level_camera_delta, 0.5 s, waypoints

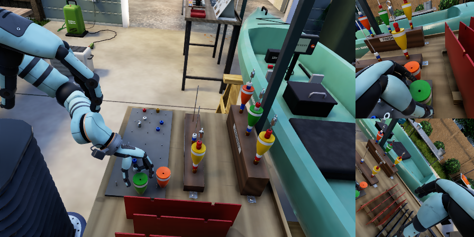R -141 170 230, 0 100 0, 99 0 14, 81, tips 13 -10 103, 18 89 104, 3 90 105. L -67 552 398, 23 87 -44, -88 0 -47, 37, tips 13 -4 105, 13 -71 105, 5 -37 62. Base. Camera 616, 5 63 77, 100 -7 0

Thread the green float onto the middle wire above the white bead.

R500500500500500500500 L500502500500500500490t500495500i500509500m500500500 B500500500
